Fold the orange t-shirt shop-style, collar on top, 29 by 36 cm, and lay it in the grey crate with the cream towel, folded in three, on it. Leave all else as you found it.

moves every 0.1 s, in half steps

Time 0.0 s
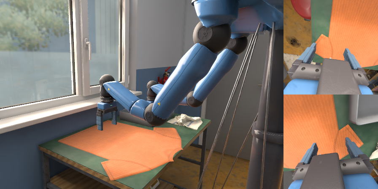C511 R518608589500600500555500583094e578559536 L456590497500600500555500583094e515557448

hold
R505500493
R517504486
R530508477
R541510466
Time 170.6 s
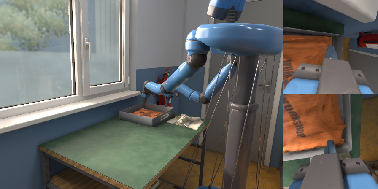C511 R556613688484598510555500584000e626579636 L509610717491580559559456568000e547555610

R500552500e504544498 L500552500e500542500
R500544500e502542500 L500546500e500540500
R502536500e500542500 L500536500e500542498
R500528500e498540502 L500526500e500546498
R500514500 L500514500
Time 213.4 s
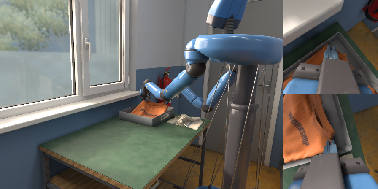C511 R556606689467590528565500576003e631595632 L505605719486577562598503519004e547568610

R516530523495500494500 L512528525506500501500
R514536519493500495500 L510532521506500501500
R511538513493500493500 L508536515
R509540511493500493500 L505536512504500502500
R507540509493500493500 L505536512506500501500
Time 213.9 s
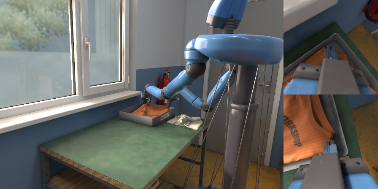C511 R560616694473594523565500576003e632595634 L508615724485574565598503519004e548566612

R507540507495500490500 L507536509506500501500
R507538507497500488500 L507536507
R505534506497500488500 L505534506504500500500
R505530506499502490500 L503528506504500500500
R502522504499502492500 L502520504
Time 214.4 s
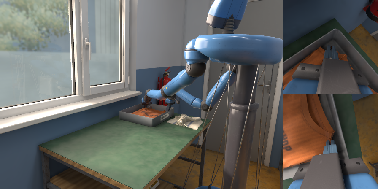C511 R561627696482596520566497575003e630594636 L509624726485571568598503519004e548562615

R502514500499500494500 L502512500502500502500
L502506500
L500502500
hold
hold
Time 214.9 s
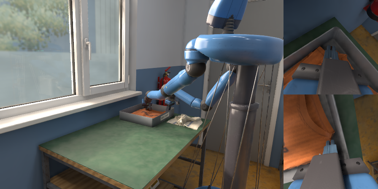C511 R561628696485597520566495575003e630593636 L509626727484571569598503519004e548561615

hold
R502500500500500500515 L500498500500500500516
hold
hold
R500500500
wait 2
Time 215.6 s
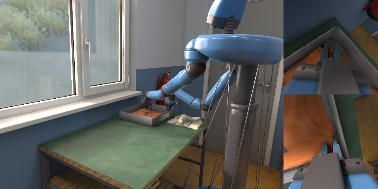C511 R562629697485597520566495575018e630593636 L509626727484571569598503519020e548561615

hold
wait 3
R500498500 L502498500
R500492500 L502488498
R502486500 L502478496500500498500
R502478500 L501470492495496494500
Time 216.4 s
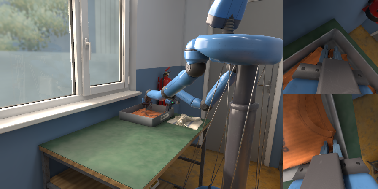C511 R562626697485597519566495575018e630593636 L510623726485571568598502520020e548564614

R500472500 L501464490493492493500
R498462500500500504500 L501464486489488489500
R494458499499500506500 L500464484487484487500
R494460497497500506500 L498466484489484487500
R492466497497500506500 L498474482489484487500
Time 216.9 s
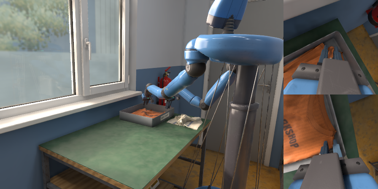C511 R561616696480596518566499575018e628592638 L509614722485580559594494532020e549565613

R489474495 L496478478490484485500
R485480491496498504500 L496482476492484485500
R481484486496498504500 L494486475492484485500
R478486482496498504500 L491488473494482484500
R474486478494498503500 L489488471496482484500
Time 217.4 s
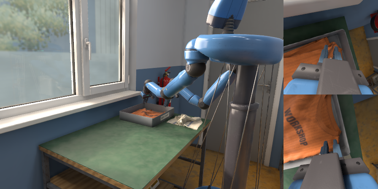C511 R556611693476596515564504576018e626590639 L508610715488585551586484548020e547565612

R469488475494498503500 L489490467496484484500
R465490471496498504500 L489490465494484484500
R465492469496498504500 L486494463494482484500
R467494471496498504500 L487496467497484486500
R471496475 L489496471497488488500
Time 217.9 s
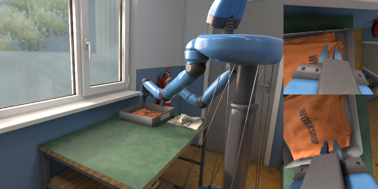C511 R546609685473596511563509577018e621588638 L504608706493588546575474561020e545569609

R478498480498500502500 L492498479497492490500
R485498487 L495500486497494494500
R493500495498498500500 L497500494
hold
hold
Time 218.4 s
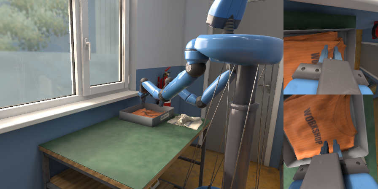C511 R543609683473596509562510577018e620587637 L503608703494589545571472564020e544569607

hold
R501504494498500500482 L502504498502498500480
R503508490496498500500 L500510496504494498500
R503514486494496501500 L500518496504490498500
R504522483494494499500 L499522494506488499500
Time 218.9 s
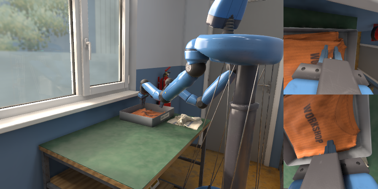C511 R544612681472596506561513578000e620588637 L503610702493588547567470567013e544571606

R506528479492494499500 L501530492506486499500
R504532478492494499500 L499536494508484497500
R504536482492494499500 L499540494506488497500
R503536486494494499500 L499540494504492500500
R503538490498494498500 L502540496502494500500
